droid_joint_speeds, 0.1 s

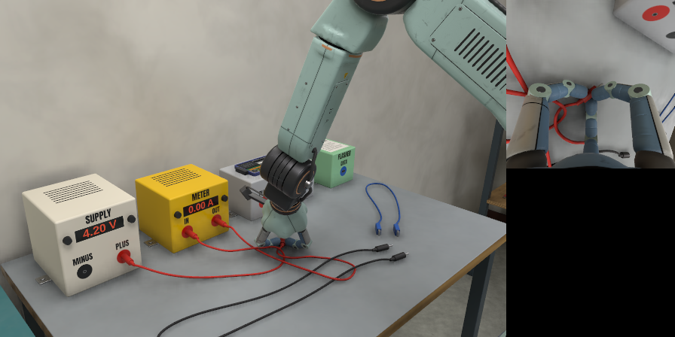R joints -10 39 113 89 -27 21, 516 -8 6, 38 -36 -85, -30 -92 26, 9, tips 0 -14 132, 9 6 129, -11 8 133. Torso joints 276. Base. Camera -104 636 514, 69 -62 -36, -67 -74 0

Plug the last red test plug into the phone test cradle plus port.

[0.00, 0.00, 0.00, 0.00, 0.00, 0.00, 1.00, 0.000, 0.000, 0.000, 0.000, 0.000, 0.000, 0.000, 0.000, 0.000, 0.000, 0.000, 0.000, 0.00]
